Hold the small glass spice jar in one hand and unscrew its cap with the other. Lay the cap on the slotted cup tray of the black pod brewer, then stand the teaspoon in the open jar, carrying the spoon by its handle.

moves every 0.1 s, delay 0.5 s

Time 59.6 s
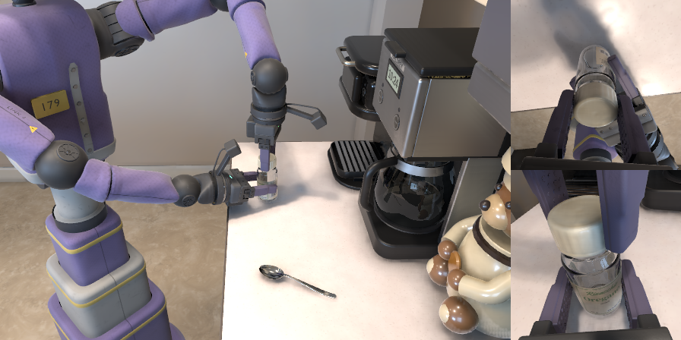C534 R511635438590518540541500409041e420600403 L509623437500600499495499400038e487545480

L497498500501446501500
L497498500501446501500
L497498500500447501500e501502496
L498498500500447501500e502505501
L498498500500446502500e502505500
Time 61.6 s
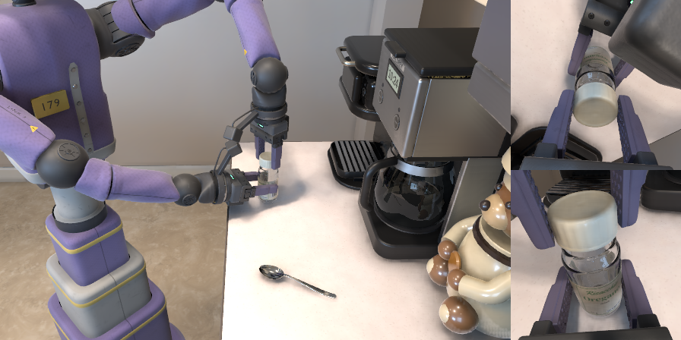C534 R511635438590519540541499409041e420600403 L509622437500600500422500563038e485541477

hold
L498502501
L498504501500500500519
hold
L498500500
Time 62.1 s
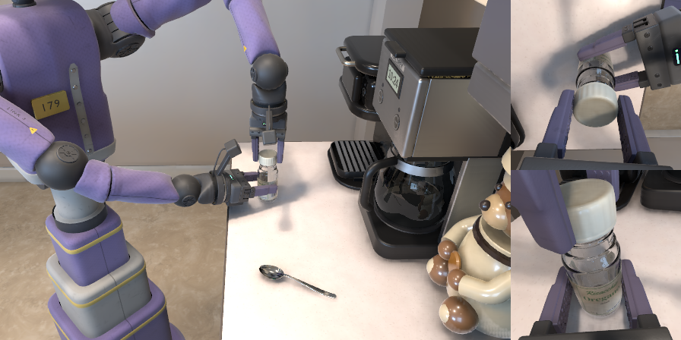C534 R511635438590518540541500409041e420600403 L509620437500600500401500513038e484539476

hold
L497499500498500500500
L497499500489498501500
L498499499478495502500
L499498499469493502500
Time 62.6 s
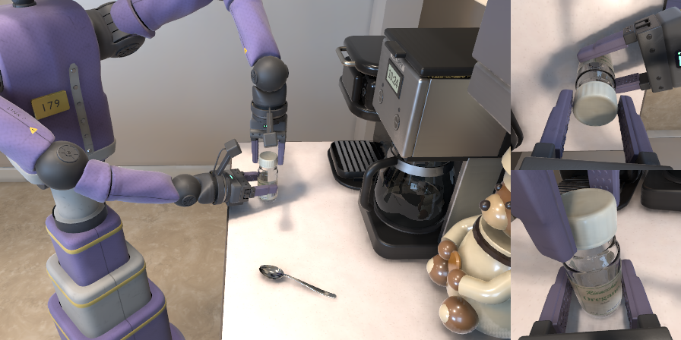C534 R511635438590518540541500409041e420600403 L509622437500600500401500513055e485540475

L498497499464492502500
L498496498463491501500
L498496498466492500500
L498497499474494499500
L497498500483496499500
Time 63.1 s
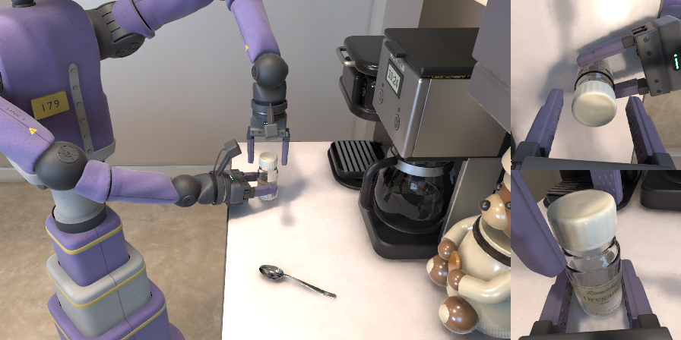C534 R511635438590518540541500409041e420600403 L509622436498597477400500508057e485544491

L496498501492498500500
L497498501498499500460
L497498501500500500460
L496498501500500500460
L496497502500500500460
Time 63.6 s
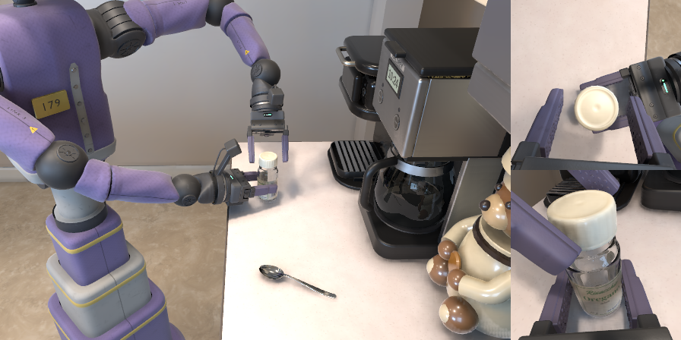C534 R511635438590518540541500409041e420600403 L509621435504567426400500494057e477566513

L497497502500500500461
hold
L497497501
L497492501
L497487501
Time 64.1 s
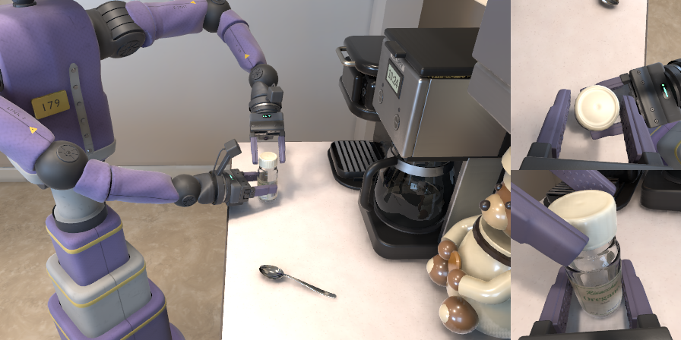C534 R511635438590518540541500409041e420600403 L509621435505564423400500493038e477567514

L496483501
L496481501
L497487502
hold
L497498501
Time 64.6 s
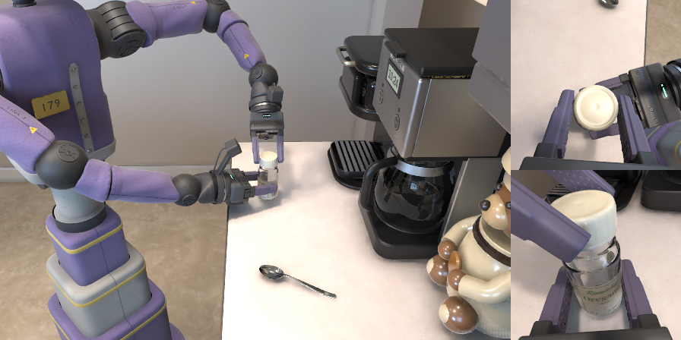C534 R511634438590518540541500409041e420600403 L509620435505564424400500493038e476568514

hold
L497497501
L499489503500498500500
L505483508500495500500
L520495521500488500500
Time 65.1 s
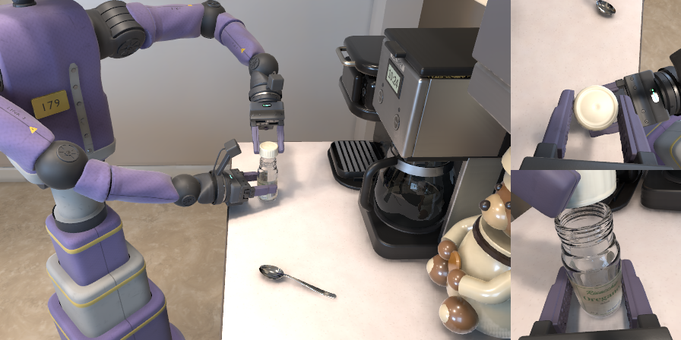C534 R511635438590518540541500409041e420600403 L509615435505564423400500493038e474570516

L535512532500481499500
L542520537500477499500
L543522538501475500500e502497499
L543522537501475500500
L541521535501477500500
L534516528501482499500e512498488
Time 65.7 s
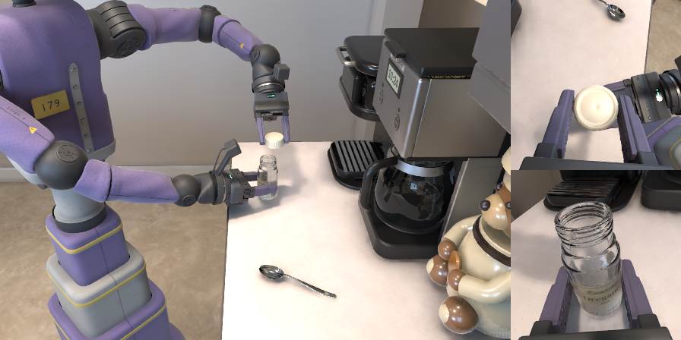C534 R511635438590518540541500409041e420600403 L516612442515564425402499480038e470576519

L528510521501487498500e507511489
L524509515501489499500e505521487
L526510510501491500500e507528479
L528510505500493500500
L523509500
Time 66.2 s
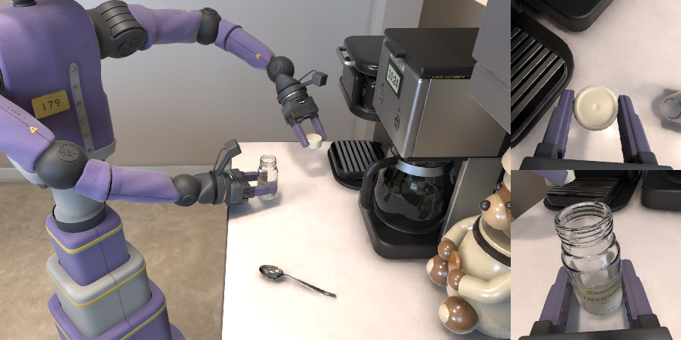C534 R511635438590518540541500409041e420600403 L540625461544564437419499442038e473575516

L515508499501497499500
L509506501
L504504501
L500501500500500500500
L498499500
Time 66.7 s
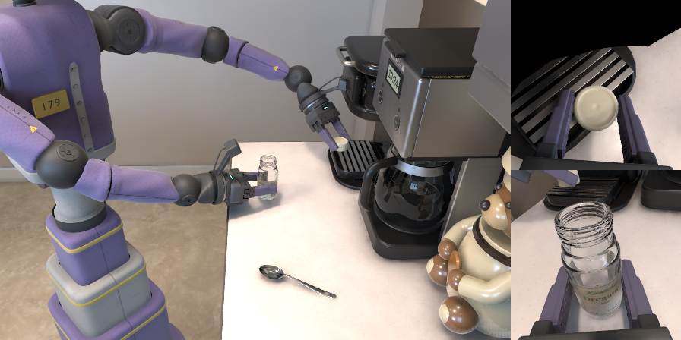C534 R511635438590518540541500409041e420600403 L556631466554564445429499429038e478587505

hold
hold
hold
hold
L495497500
